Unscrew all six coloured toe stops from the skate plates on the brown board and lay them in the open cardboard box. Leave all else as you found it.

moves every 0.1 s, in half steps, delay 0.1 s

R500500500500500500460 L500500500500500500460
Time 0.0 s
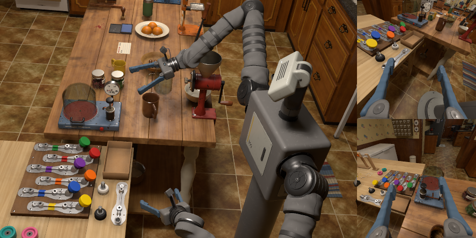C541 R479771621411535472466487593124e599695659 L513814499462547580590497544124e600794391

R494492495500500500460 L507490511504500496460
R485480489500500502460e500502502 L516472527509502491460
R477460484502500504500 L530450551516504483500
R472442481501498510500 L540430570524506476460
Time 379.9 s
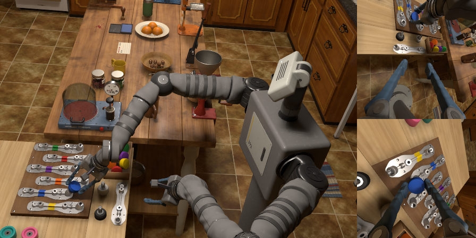C541 R428835523443582500419444520046e510744583 L505809500448570548527460588053e570736396

hold
hold
hold
R502492500498504500510
R502492500492512501500
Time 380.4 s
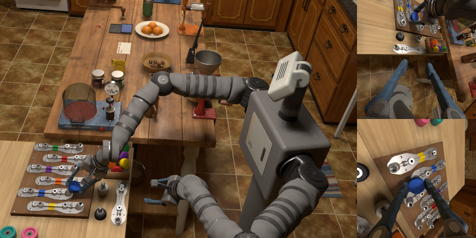C541 R428835523443582500418443511046e510744583 L505809500448570548527460588053e570736396

R502492500468546501500
R502492500442584501500
R504500500424610499500e499506506
R502508502416620497500e500510504 L498500500
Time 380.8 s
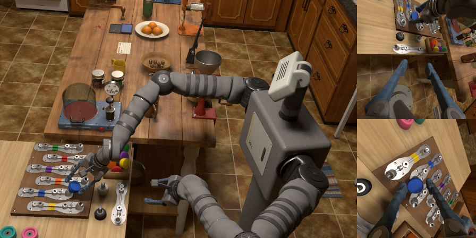C541 R428834523442582500427449546056e510744584 L505809500448570548527460588053e570736396

R500506500412624498500e500510504
R500504500412626498500e499512506
R500504502412626498500e499512506
R500502502412626498500e499512508
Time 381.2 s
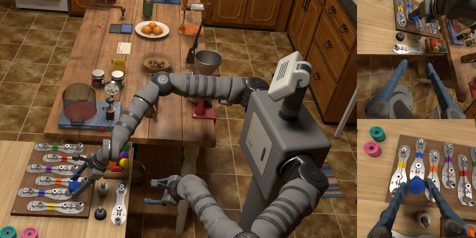C541 R428835523443582499483489598056e510745585 L505809500448570548527460588053e570736396

R500502500412626498500e499512508
R500504500412626498500e499514506
R498502500412626498500e499514506
R498502500414626500500e499514506
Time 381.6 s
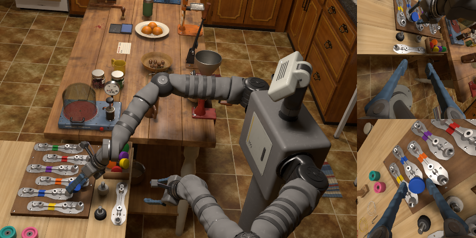C541 R428835523443582499552537577056e509747586 L505809500448570548527460588053e570736396

R498500500414626500500e499514506
R500502500412626498500e499516508
R500502500412626498500e501516508
R500500500412624498500e501516508
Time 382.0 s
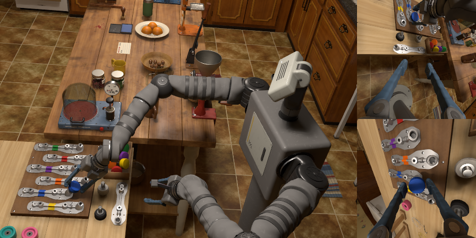C541 R428835523443582499582557498056e509750587 L505809500448570548527460588053e570736396

R500500500412624500500e501516506
R500500500412626500500e501516506
R500500500412626498500e502518504
R500500498412626498500e502518504
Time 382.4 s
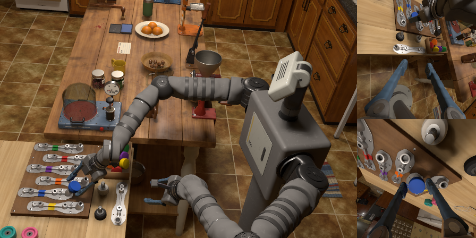C541 R428835523442581499550535421056e510752589 L505809500448570548527460588053e570736396

R500500500412626498500e502518504
R500502502412626498500e502520504
R500500502412626500500e501520506
R500500502414624500500e501520506
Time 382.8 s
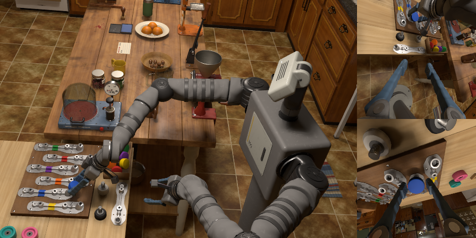C541 R428835523442582500481486403056e510756589 L505809500448570548527460588053e570736396

R500500500412624500500e502520504
R500500500418618499500
R500500500440586499500
R500500500
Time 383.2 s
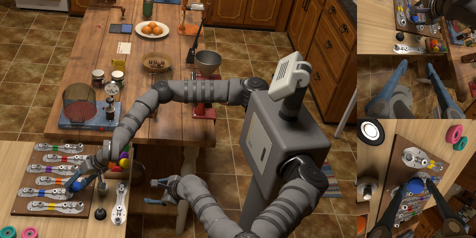C541 R428835523443582500427449455056e510759590 L505809500448570548527460588053e570736396

hold
hold
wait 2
R500500500502498500481
R500500500504496500500
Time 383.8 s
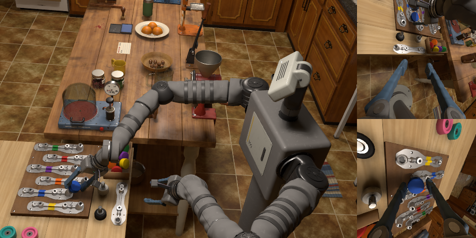C541 R428835523443582500422446469056e510760590 L505809500448570548527460588053e570736396

R500500500510486501500
R500500500518472500500
R500500500540440502500
R498498500562410501500e498482498
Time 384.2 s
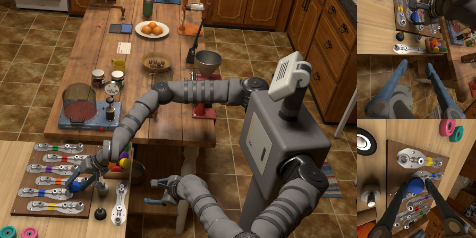C541 R428835523443582500425447461047e510760590 L505809500448570548527460588053e570736396

R498498500578388503500e496478496
R498498500584380501500e498476496
R498498500584378501500e498478496
R498498500586376502500e498480498
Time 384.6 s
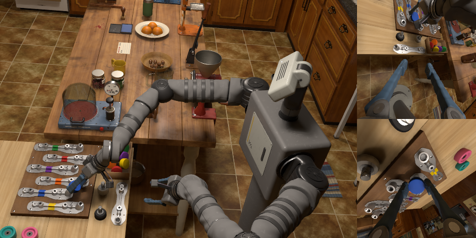C541 R428835523442582500463474411046e510757589 L505809500448570548527460588053e570736396

R498498500586376502500e498480498
R498498500586376502500e498480498
R498496500586376502500e498480498
R498496500586376502500e498480496
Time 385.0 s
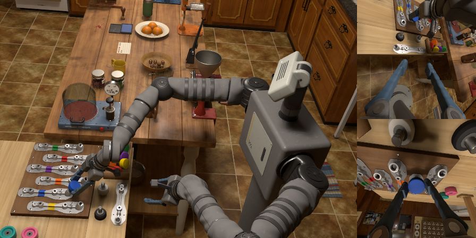C541 R428835523442582499533523408046e510754589 L505809500448570548527460588053e570736396

R500496500586376502500e498482496
R500496500586376502500e498482496
R500496500586376502500e500482496
R500494500586376502500e501482494
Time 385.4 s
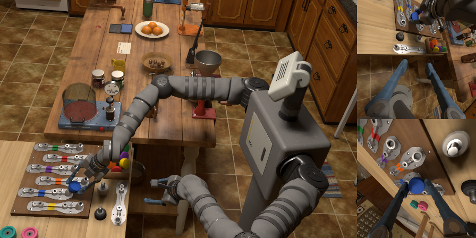C541 R428835523442582499579555472046e510751588 L505809500448570548527460588053e570736396

R500494500586376502500e501482494
R500494500586378502500
R500494500586378502500
R502494500586378502500
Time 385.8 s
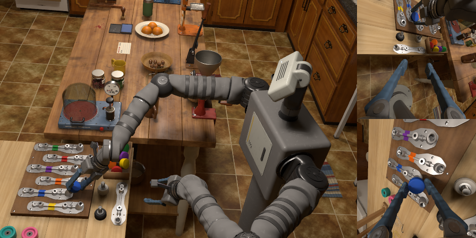C541 R428835523443582499567548557046e509748587 L505809500448570548527460588053e570736396

R502492500586376502500
R502492500586376502500e501482492
R502492500586376502500e501480490
R502492500586376502500
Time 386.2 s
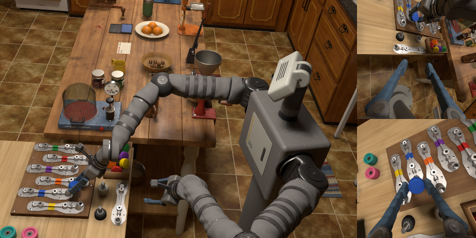C541 R428835523443582499507506600046e509747586 L505809500448570548527460588053e570736396

R502492500586376502500
R502492500586376502500
R502492500586376502500e501484494
R502492500582384501500
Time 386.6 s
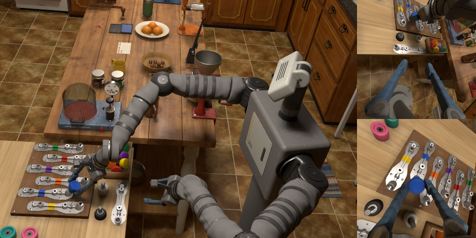C541 R428835523443582500441460571046e510745584 L505809500448570548527460588053e570736396

R502492500558416501500
hold
hold
hold
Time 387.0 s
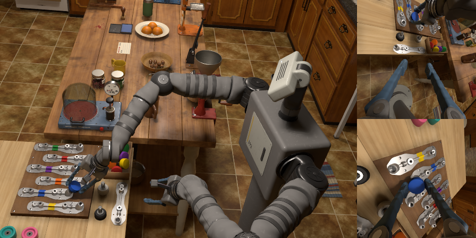C541 R428835523443582500419444514046e510744583 L505809500448570548527460588053e570736396

hold
hold
R502492500498502502510
R502492500492510501500
R502492500468544501500
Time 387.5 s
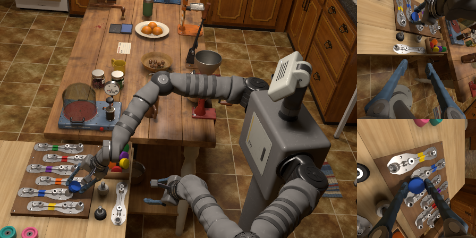C541 R428835523443582500418443512046e510744583 L505809500448570548527460588053e570736396

R502492500442582501500
R504504500424610497500e500506504
R502508500416622497500e500508502
R500506500414624498500e500508502
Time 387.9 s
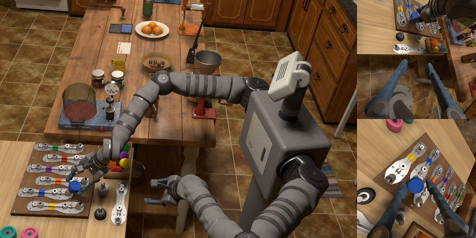C541 R428834523443582500437456564056e510744585 L505809500448570548527460588053e570736396

R500504500412626498500e499512506
R498504502412626500500e499512508
R500502500412626500500e499512508
R500502498412626498500e499512508
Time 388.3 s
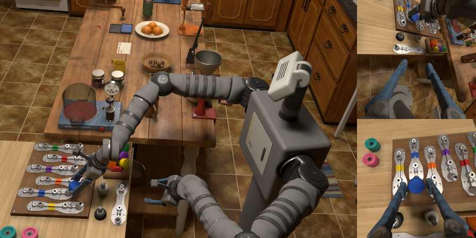C541 R428834523443582499501502600056e509745585 L505809500448570548527460588053e570736396

R500502500412626498500e499512506
R498502500412626498500
R498502500414626498500
R500502500412624498500
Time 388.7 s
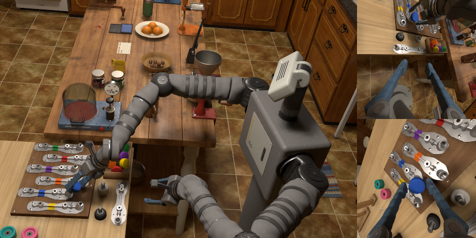C541 R428835523443582499565546561056e509748586 L505809500448570548527460588053e570736396

R500500500412626500500e501514508
R500502502412626500500e501512506
R500500500412626498500e500512504
R500500500412624498500e502514504
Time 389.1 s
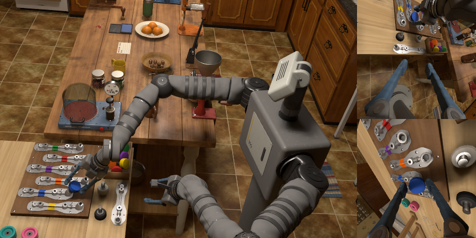C541 R428835523442582499579556476056e510750588 L505809500448570548527460588053e570736396

R500500500412624498500
R500500500412626498500
R500500498412626498500
R500500500412626498500e502518502
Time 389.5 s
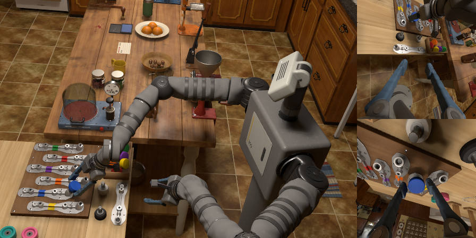C541 R428835523442582499535523409056e510753589 L505809500448570548527460588053e570736396

R500502500414626500500e502516502
R500500502414626500500e502516502
R500500500412626500500e502518504
R500500500412626498500e501520506
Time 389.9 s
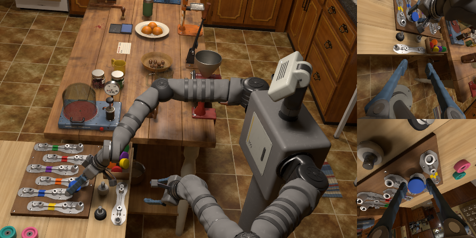C541 R428835523442582500464474411056e510756589 L505809500448570548527460588053e570736396

R500500500416618499500e502520504
R500500502440584499500
R500500502468546501500
hold
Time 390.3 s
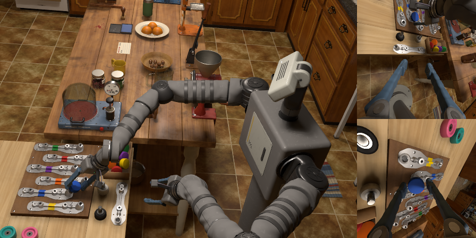C541 R428835523443582500423446465056e510759590 L505809500448570548527460588053e570736396

hold
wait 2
R500500498502498500481
R500500498504494500500
R500500500510486499500
